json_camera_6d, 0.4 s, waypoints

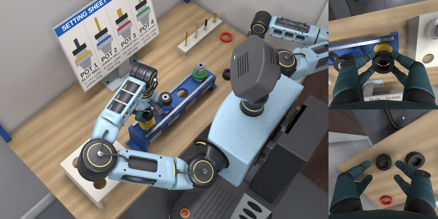R 367 -214 1573, 0 52 86, -95 28 -16, 51, tips 19 -34 131, 19 34 131, -19 33 131, -19 -34 131. L -63 12 1290, 0 52 86, -80 51 -31, 30, tips 19 23 130, 19 -23 131, -19 -23 131, -19 23 131. Base. Camera 1301, 0 -52 -86
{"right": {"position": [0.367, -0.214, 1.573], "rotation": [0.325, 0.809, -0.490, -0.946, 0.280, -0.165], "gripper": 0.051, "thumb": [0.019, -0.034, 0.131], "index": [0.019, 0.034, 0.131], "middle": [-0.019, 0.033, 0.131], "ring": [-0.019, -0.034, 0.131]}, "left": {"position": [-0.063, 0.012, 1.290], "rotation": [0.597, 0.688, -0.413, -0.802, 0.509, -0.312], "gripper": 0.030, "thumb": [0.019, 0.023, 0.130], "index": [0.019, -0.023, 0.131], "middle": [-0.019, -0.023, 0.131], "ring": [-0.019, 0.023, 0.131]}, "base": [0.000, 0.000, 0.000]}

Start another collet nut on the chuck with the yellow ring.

{"right": {"position": [0.367, -0.214, 1.573], "rotation": [0.325, 0.809, -0.490, -0.946, 0.280, -0.165], "gripper": 0.052, "thumb": [0.018, -0.034, 0.131], "index": [0.019, 0.033, 0.131], "middle": [-0.019, 0.034, 0.131], "ring": [-0.019, -0.035, 0.131]}, "left": {"position": [-0.064, 0.016, 1.297], "rotation": [0.597, 0.688, -0.413, -0.802, 0.509, -0.312], "gripper": 0.015, "thumb": [0.018, 0.013, 0.128], "index": [0.019, -0.008, 0.126], "middle": [-0.019, -0.007, 0.126], "ring": [-0.019, 0.007, 0.126]}, "base": [0.000, 0.000, 0.000]}
